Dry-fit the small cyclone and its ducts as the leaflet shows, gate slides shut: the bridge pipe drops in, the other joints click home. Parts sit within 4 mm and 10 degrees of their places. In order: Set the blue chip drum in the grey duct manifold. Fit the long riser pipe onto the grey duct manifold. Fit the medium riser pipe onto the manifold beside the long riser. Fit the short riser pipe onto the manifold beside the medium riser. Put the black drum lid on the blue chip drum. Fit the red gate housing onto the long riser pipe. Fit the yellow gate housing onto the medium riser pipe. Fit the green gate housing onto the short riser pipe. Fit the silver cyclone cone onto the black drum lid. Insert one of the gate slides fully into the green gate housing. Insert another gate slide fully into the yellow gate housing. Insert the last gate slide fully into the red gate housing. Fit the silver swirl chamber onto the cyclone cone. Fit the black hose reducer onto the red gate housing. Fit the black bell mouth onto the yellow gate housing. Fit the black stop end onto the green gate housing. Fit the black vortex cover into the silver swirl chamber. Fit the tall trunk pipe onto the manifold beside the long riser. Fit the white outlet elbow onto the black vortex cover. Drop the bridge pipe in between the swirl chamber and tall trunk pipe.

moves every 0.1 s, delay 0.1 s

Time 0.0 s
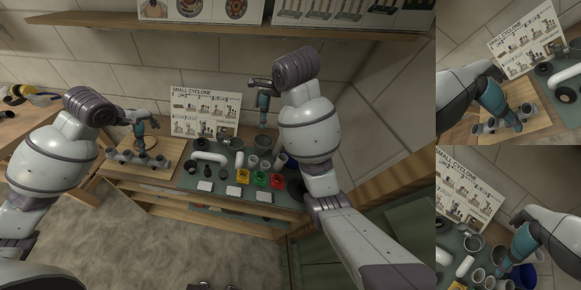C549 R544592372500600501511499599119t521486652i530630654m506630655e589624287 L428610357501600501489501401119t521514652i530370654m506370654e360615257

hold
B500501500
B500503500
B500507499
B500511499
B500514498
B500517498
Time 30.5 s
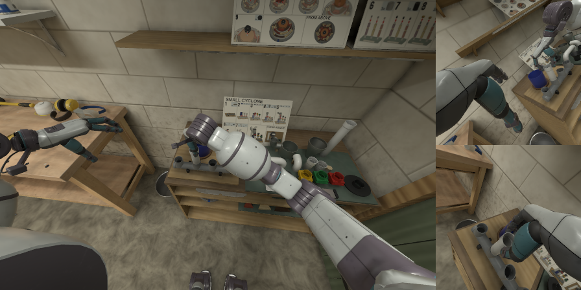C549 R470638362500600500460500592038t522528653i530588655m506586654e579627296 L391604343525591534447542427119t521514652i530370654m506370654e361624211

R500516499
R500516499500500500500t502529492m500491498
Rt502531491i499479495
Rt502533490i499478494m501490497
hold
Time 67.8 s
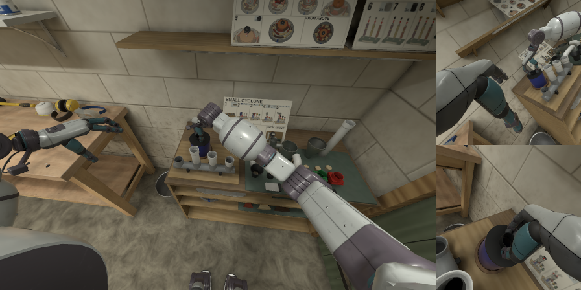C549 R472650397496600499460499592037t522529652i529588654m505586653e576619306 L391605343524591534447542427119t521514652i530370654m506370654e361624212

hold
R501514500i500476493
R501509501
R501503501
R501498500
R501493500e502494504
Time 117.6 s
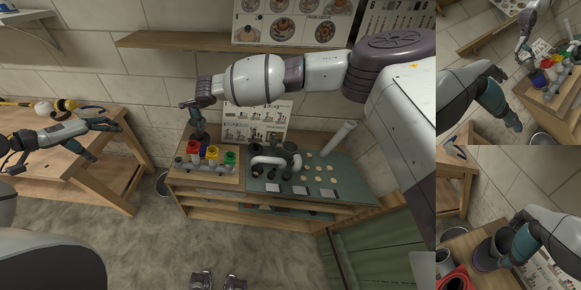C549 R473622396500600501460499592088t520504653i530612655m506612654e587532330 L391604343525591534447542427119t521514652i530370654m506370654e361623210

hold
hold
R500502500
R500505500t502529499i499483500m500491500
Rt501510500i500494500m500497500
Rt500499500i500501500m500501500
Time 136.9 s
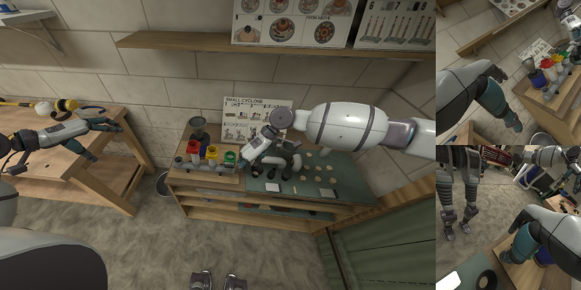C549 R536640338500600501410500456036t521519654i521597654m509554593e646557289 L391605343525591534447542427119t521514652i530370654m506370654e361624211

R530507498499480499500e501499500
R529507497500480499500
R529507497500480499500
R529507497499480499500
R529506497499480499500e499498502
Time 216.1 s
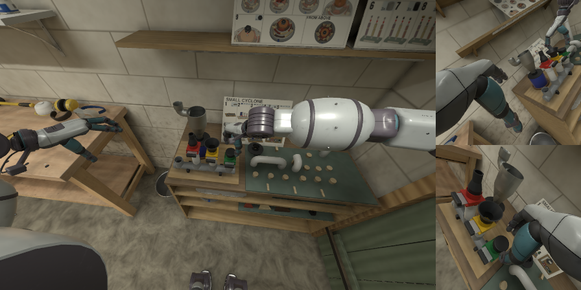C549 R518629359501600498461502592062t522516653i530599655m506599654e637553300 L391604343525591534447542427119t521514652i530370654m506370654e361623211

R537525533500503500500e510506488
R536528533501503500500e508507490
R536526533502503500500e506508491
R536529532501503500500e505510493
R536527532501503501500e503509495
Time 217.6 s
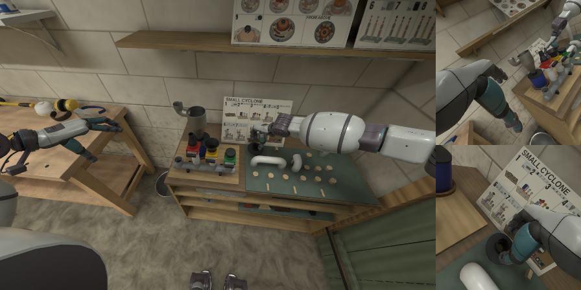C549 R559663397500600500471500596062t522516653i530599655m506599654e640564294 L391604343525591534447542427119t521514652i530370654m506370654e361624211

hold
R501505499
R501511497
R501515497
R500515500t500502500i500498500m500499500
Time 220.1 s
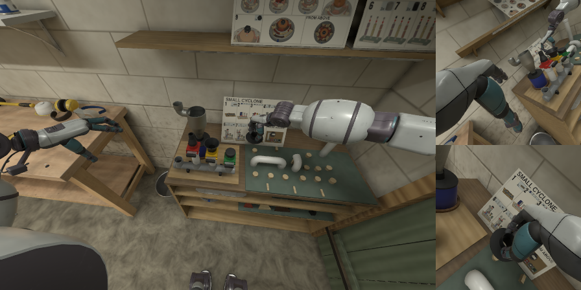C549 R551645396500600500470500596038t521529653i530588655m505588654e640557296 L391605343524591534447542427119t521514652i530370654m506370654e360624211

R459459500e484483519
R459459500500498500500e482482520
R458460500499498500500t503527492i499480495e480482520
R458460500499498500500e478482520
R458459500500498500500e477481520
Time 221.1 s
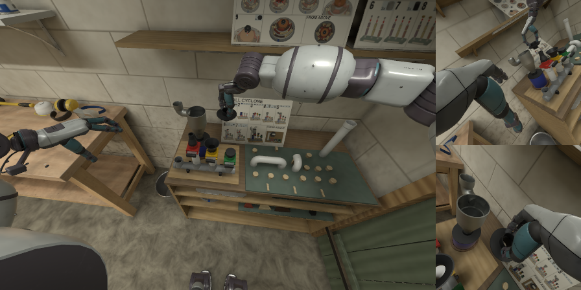C549 R508603395500600500464500593038t521530653i530588655m505588654e619537315 L391604343524591534447542427119t521514652i530370654m506370654e360623211

R458461499500498500500e470479516
R456462500500498500500e467480516
R455470500500498500500e464484516
R453488499500498500500e463493516
R455504500501498501500e464500515
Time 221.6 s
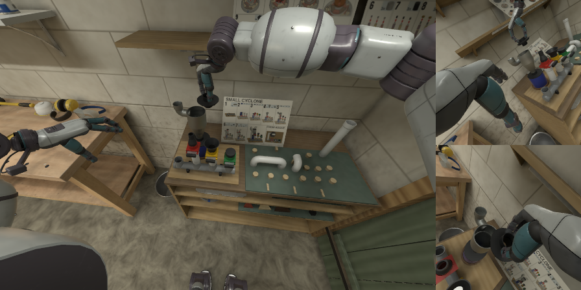C549 R486584395500600500461500592038t521530653i530588655m505588654e602527324 L391604343524591534447542427119t521514652i530370654m506370654e360623211

R469519500
R486521500
R498513500500500500500
hold
R501500500
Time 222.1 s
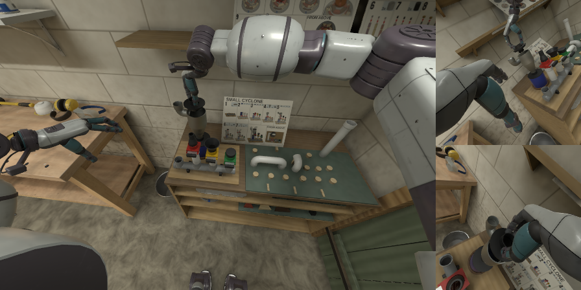C549 R472590395500600500459500591038t521530653i530588655m505588654e592530329 L391604343525591534447542427119t521514652i530370654m506370654e361623210

hold
hold
hold
R502504501501500501500
R503509502
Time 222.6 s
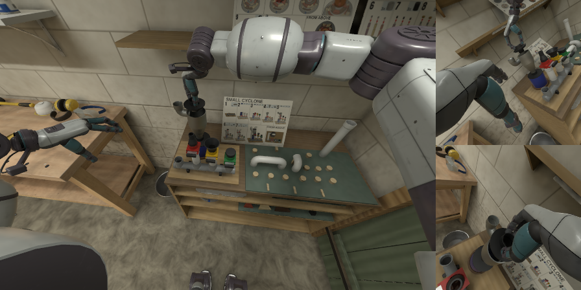C549 R472590395500600500459500591038t521530653i530588655m505588654e592530329 L391604343525591534447542427119t521514652i530370654m506370654e361623210

R502511501500500501500
R500509501
R499509500
R499510500
R500512499
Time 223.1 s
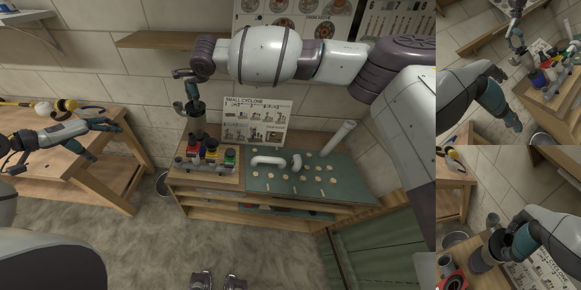C549 R473595396499600500459499591038t521530653i530588655m505588654e593533329 L391604343525591534447542427119t521514652i530370654m506370654e361623211

R501513500
R501514500e500504500
R500513500
R499513500
R500515500t503531491i499478494m501491497
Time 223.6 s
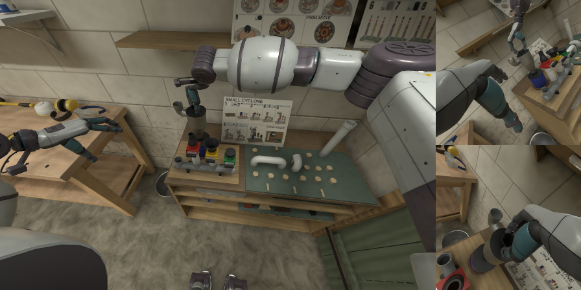C549 R473601396499600501459499591038t521529653i530588654m505587654e592536329 L391604343524591534447542427119t521514652i530370654m506370654e360624211

R500516500t503533490i500477494m501490497
Rt504535489i500476493
hold
hold
R500509500
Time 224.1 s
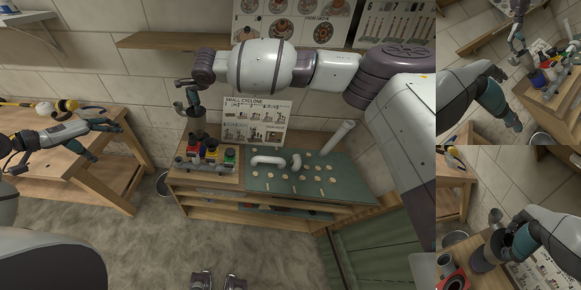C549 R473602396498600501460499591037t521529652i531587654m505587653e592537330 L391605343524591534447542427119t521514652i530370654m506370654e360624212

R500503500
R500499501
R500496500
R500495500
Rt503534490i499477494
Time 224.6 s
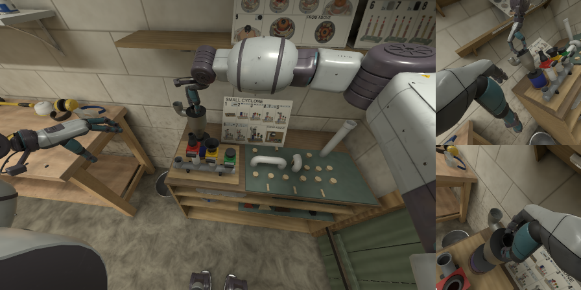C549 R473601395499600500460499591037t521529653i531587654m506587654e593537329 L391604343525591534447542427119t521514652i530370654m506370654e361623210

Rt503532490i498478494
Rt503531491i498479494m501490497
Rt503529491i499480494m501491497
Rt503527493i500481495
Rt503526493m500492497
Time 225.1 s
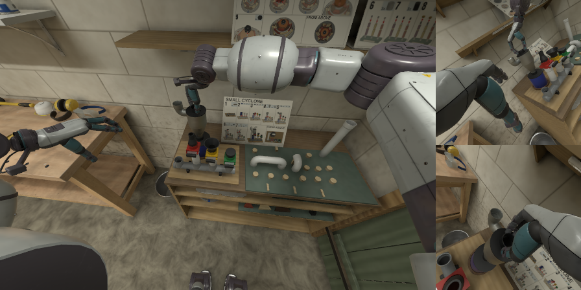C549 R473600395499600501459499591038t521529653i530588655m506588654e593536329 L391604343525591534447542427119t521514652i530370654m506370654e361623211

R500502499i499482495
R500504499t502518496i499487497m500494498
Rt501505499i500496499m500498499
Rt500499500i500501500m501500500
Rm501501500
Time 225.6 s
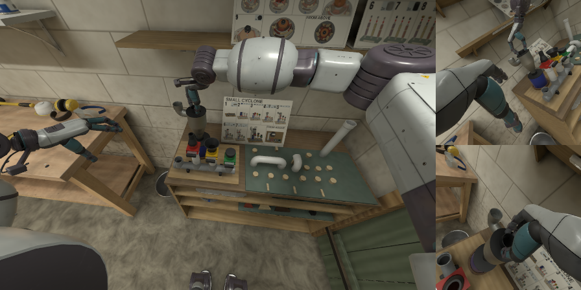C549 R473601396499600501459499591040t521528653i531588655m505588654e592537329 L391604343525591534447542427119t521514652i530370654m506370654e361624211

Ri500501500m500501500
Rt500499500m500501500
Rt500497500i500503500m500503500
Rt500492500i500507500m500508500
Rt501491500i499509500m500510500
Rt501494500i499505500m500506500
Rm500501500
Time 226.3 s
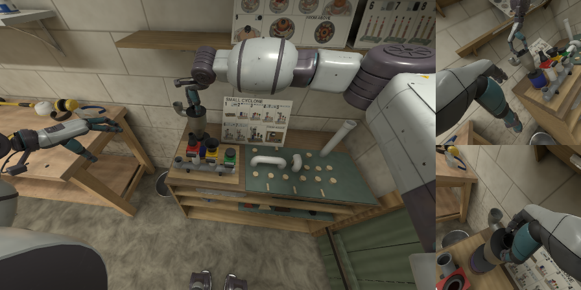C549 R473601396499600501459499591056t521520653i531596655m506597654e593537329 L391604343525591534447542427119t521514652i530370654m506370654e361624211

hold
R500498500t500499500i500501500m500501500
R500488500m500501500e500490500
R504477500e504484498
R519471500e516483492
R535475499500501500500e529487487
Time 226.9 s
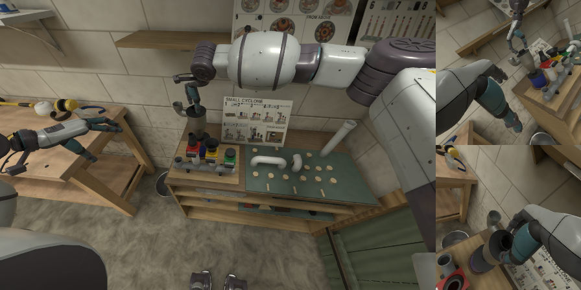C549 R473596395499600501459499591061t521517653i530599655m506599654e593534328 L391604343525591534447542427119t521514652i530370654m506370654e361623210

R550486498e540494482
R557500498499501500500e545501479
R560504499499501500500e546503475
R559504499500501500500e544503473
R558504498500501499500e542504472
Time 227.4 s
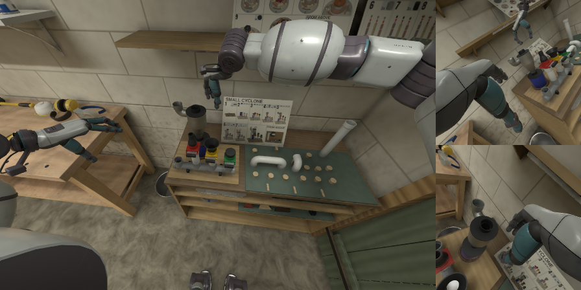C549 R498591394499600501461499592061t522517653i530599655m506599654e613531319 L391604343525591534447542427119t521514652i530370654m506370654e360624210

R558505498499501499500e539505472
R558504498499502500500e538504470
R558504499e536503468
R559505499e534504468
R558504498500501499500e532504468
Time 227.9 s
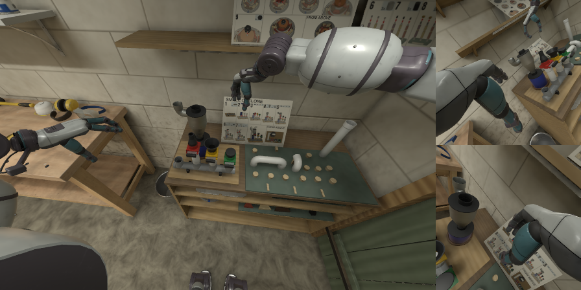C549 R528593394499600501463499593061t522517653i530599655m506599654e634533303 L391604343525591534447542427119t521514652i530370654m506370654e361624211

R558505498e529505468
R558504498499501500500e527504467
R559504499499502500500e525503467
R559507498e523505468
R558505498e521505469
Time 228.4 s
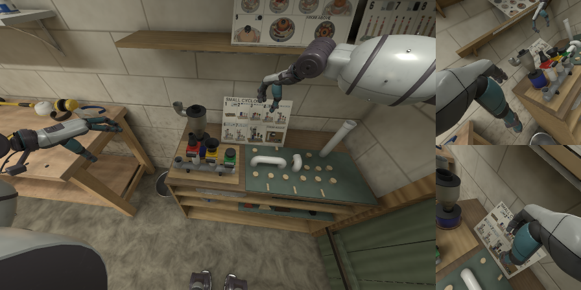C549 R559595393499600500465499594061t521517653i530599655m506599654e649535286 L391604343525591534447542427119t521514652i530370654m506370654e361624211

R558503498500501500500e519504469
R558505498500502500500e517504470
R558504499e514503473
R559505498e513504474
R559504498500501499500e511504476
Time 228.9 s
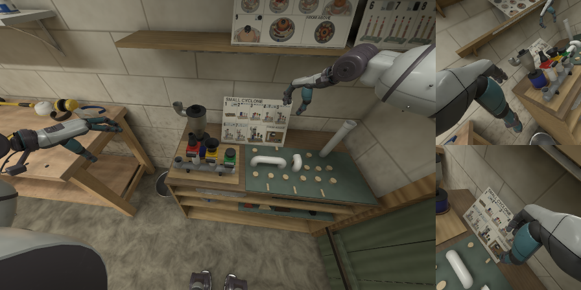C549 R589597392499600501467499594061t521517653i530599655m506599654e659538270 L391604343525591534447542427119t521514652i530370654m506370654e361624211

R558504498500502499500e510504478
R558503499e508503481
R558506498499501500500e507504483
R559504498500501500500e506503484
R558504498500502499500e505503487
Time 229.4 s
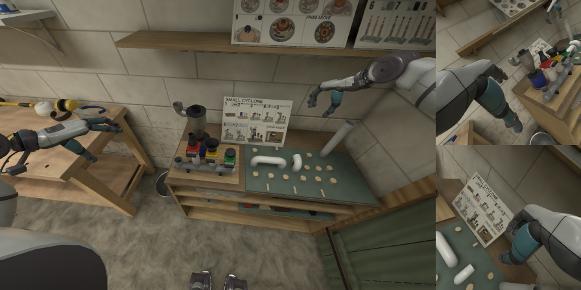C549 R620599391499600500468499595061t521517653i530599655m506599654e664540258 L391604343525591534447542427119t521514652i530370654m506370654e361623210

R558504498e504503489
R558504498e503503491
R558505498500501500500e502503495
R555508499500502500500
R549511499
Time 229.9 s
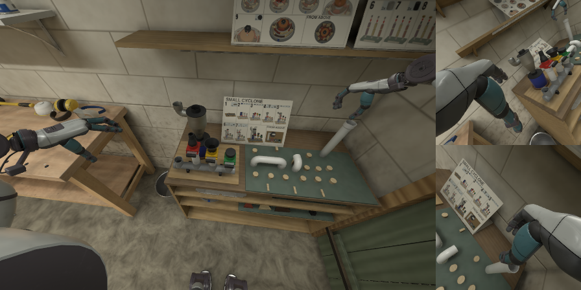C549 R650601390500600500470499595061t521517653i530599655m506599654e666541253 L391604343525591534447542427119t521514652i530370654m506370654e360623210

R533516499500501499500
R516519499
R504514500
hold
hold
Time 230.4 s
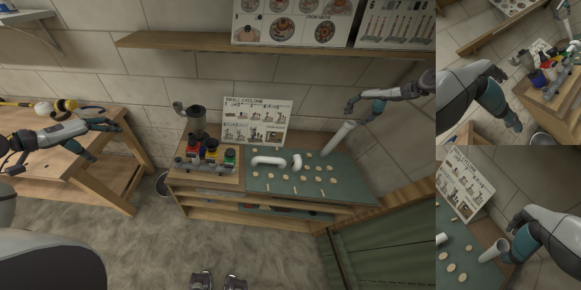C549 R665609389500600500472500596061t521517653i530599655m506599654e666545253 L391604342524591534447542427119t521514652i530370654m506370654e360623210

hold
R500506498
R501512497
R501516497
R500516499t500502500i500498500m500499500
